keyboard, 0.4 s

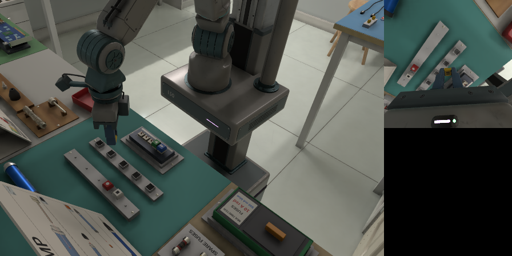R -155 541 548, -1 100 0, -5 0 100, 17. Camera 610, 5 67 74, 100 -7 0

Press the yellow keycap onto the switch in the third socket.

> d69 f1 w21 e34 x10
